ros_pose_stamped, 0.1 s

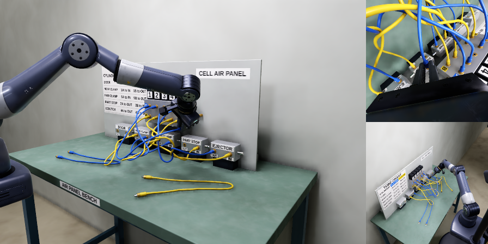R 630 -312 167, 46 52 -72, 1 81 59, 12. Base. Camera -160 -943 390, 77 61 -20, 62 -79 -1
pose: {position: {x: 0.6297, y: -0.3117, z: 0.1671}, orientation: {x: 0.076, y: 0.924, z: 0.299, w: 0.225}}
gripper: {position: 0.0115}
base: {forward: 0.0000, left: 0.0000, turn_left: 0.000}

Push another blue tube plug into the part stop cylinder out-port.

pose: {position: {x: 0.6519, y: -0.2991, z: 0.1249}, orientation: {x: 0.076, y: 0.924, z: 0.298, w: 0.228}}
gripper: {position: 0.0000}
base: {forward: 0.0000, left: -0.0002, turn_left: 0.000}
